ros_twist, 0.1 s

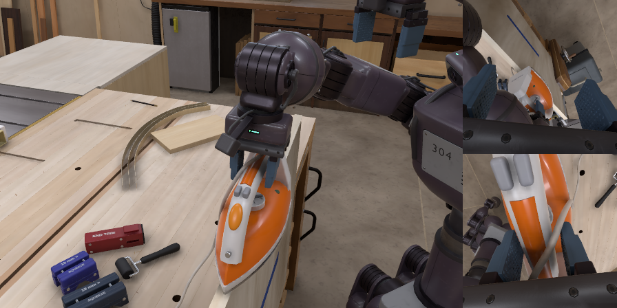R 766 19 383, 5 -1 -100, 70 -71 5, 46. L 501 -6 561, 0 0 -100, 0 100 0, 94. Camera 1069 523 754, -40 -77 -50, -89 46 1

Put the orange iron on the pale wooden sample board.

right_twist: {linear: {x: -0.033, y: -0.024, z: 0.009}, angular: {x: 0.03, y: -0.06, z: 0.06}}
right_gripper: {position: 0.043}
left_twist: {linear: {x: 0.000, y: 0.000, z: 0.000}, angular: {x: 0.00, y: 0.00, z: 0.00}}
left_gripper: {position: 0.094}
